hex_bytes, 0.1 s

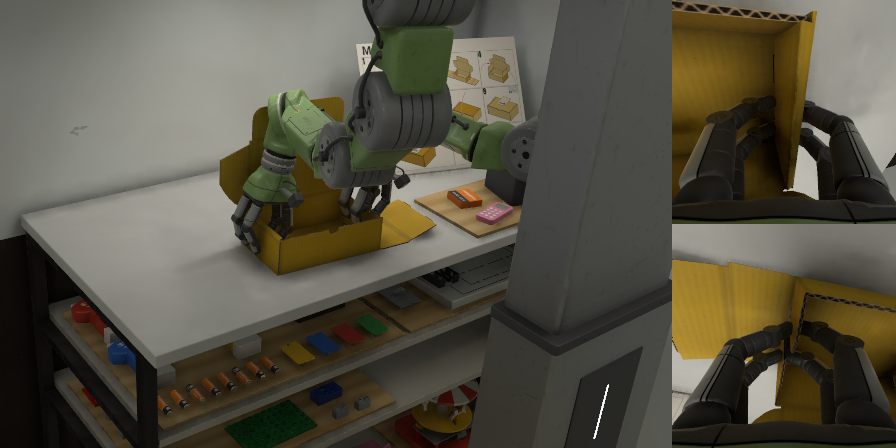R 112 790 1583, -6 100 7, -71 1 -70, 0, tips 18 4 141, 18 17 145, -18 6 141, -18 -8 141. L -86 801 1475, -20 97 -12, -81 -23 -54, 8, tips 19 8 145, 18 -16 145, -18 -17 146, -18 8 145. Base. Camera 826, 3 45 89, 100 -8 0

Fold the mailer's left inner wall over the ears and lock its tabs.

800800800800800800FFF800800800800800800800800800800800800800800800800800800E908008158058007F08028007EF802800811801800800800
